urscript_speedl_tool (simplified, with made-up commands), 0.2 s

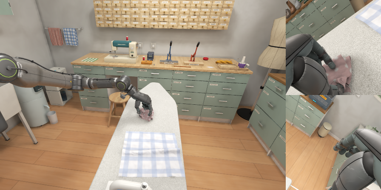R 51 -98 209, 0 100 0, 99 0 -14, 114, tips 18 -13 147, 25 124 148, 5 125 149, -15 125 145, -33 123 122. L 18 566 772, 10 99 -1, -99 10 11, 23, tips 18 -28 148, 18 -84 149, 8 -52 88, -12 -48 79, -26 -46 71. Camera 1469, 0 48 88, 100 -1 0

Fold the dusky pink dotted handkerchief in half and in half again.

right: speedl(in_tool([0.000, 0.000, 0.000, 0.00, 0.00, 0.00]), a=5)
right: rq_move(0)
right: set_thumb([0.000, 0.000, 0.000])
right: set_index([0.000, 0.000, 0.000])
right: set_middle([0.000, 0.000, 0.000])
right: set_ring([0.000, 0.000, 0.000])
right: set_little([0.000, 0.000, 0.000])
left: speedl(in_tool([-0.001, -0.003, 0.025, -0.32, -0.01, 0.00]), a=5)
left: rq_move(204)
left: set_thumb([0.000, 0.000, 0.000])
left: set_index([0.000, 0.000, 0.000])
left: set_middle([0.000, 0.000, 0.000])
left: set_ring([0.000, 0.000, 0.000])
left: set_little([0.000, 0.000, 0.000])
